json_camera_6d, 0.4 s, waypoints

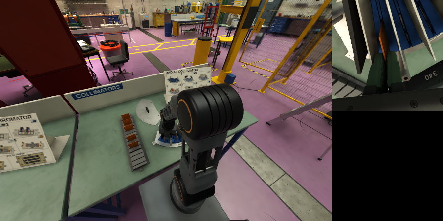R 10 156 685, 0 71 70, 99 12 -12, 5. Base. Camera 674, 0 -71 -71
{"arm": {"position": [0.010, 0.156, 0.685], "rotation": [0.169, -0.695, 0.699, 0.986, 0.119, -0.121], "gripper": 0.005}, "base": [0.000, 0.000, 0.000]}

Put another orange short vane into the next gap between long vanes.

{"arm": {"position": [0.010, 0.141, 0.670], "rotation": [0.177, -0.700, 0.692, 0.984, 0.124, -0.127], "gripper": 0.016}, "base": [0.000, 0.000, 0.000]}
